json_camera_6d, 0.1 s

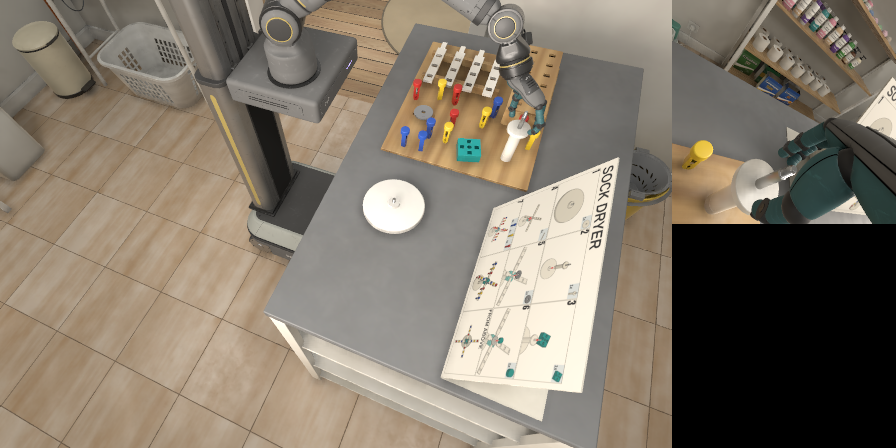R 421 -236 930, 7 50 87, 57 69 -44, 50, tips 13 13 105, 17 76 108, 4 74 105. Base. Camera 1717, -7 -49 -87
{"arm": {"position": [0.421, -0.236, 0.930], "rotation": [0.815, -0.528, 0.237, 0.575, 0.689, -0.442], "gripper": 0.050, "thumb": [0.013, 0.013, 0.105], "index": [0.017, 0.076, 0.108], "middle": [0.004, 0.074, 0.105]}, "base": [0.000, 0.000, 0.000]}

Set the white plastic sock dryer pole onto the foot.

{"arm": {"position": [0.422, -0.236, 0.931], "rotation": [0.813, -0.532, 0.235, 0.577, 0.686, -0.443], "gripper": 0.068, "thumb": [0.013, 0.000, 0.105], "index": [0.018, 0.083, 0.105], "middle": [0.003, 0.079, 0.106]}, "base": [0.000, 0.000, 0.000]}
